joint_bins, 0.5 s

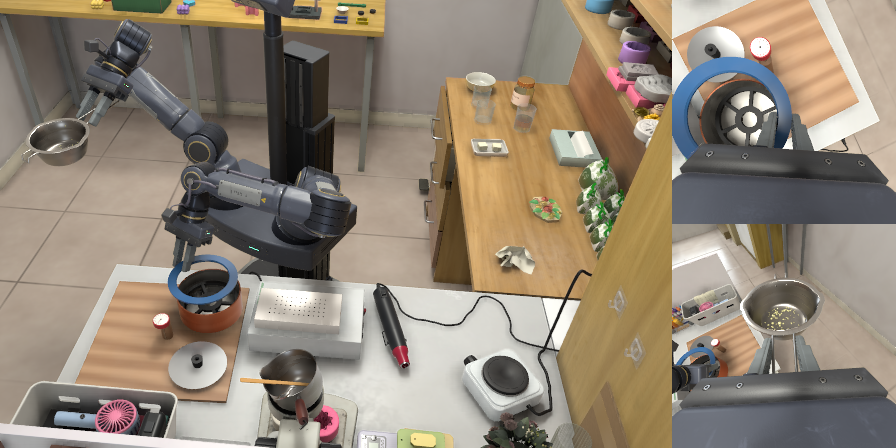R joints 67 32 138 97 104 -93 48, 417 -220 413, 79 1 -61, 1 -100 0, 33. L joints 26 51 84 109 -83 86 -106, 469 80 134, 43 -1 -90, -3 -100 0, 20. Torso joints 359. Base. Camera 1174 931 1165, -66 -39 -65, -54 84 3

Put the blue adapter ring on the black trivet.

128 128 128 128 128 128 128 54 131 126 130 133 130 127 131 26 128 128 128 128
